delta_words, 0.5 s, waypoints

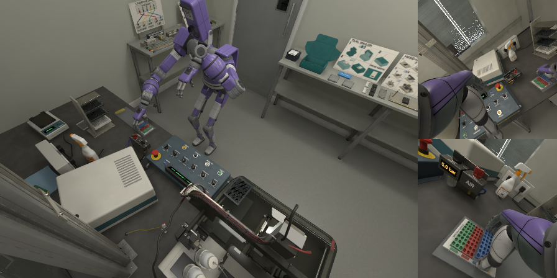R -445 1061 1010, -1 100 -1, -64 -1 -77, 68, tips 14 6 124, 24 89 125, 6 89 125, -10 42 56. L -98 677 935, 0 100 0, 64 0 76, 96, tips 15 12 123, 21 -106 124, 4 -106 125, -13 -107 122. Base. Camera 1855, 4 77 64, 100 -5 0

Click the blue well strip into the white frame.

R right 1 down 8 tipaway 0 close 15t501514499i499493500m500493499r500501500 L right 0
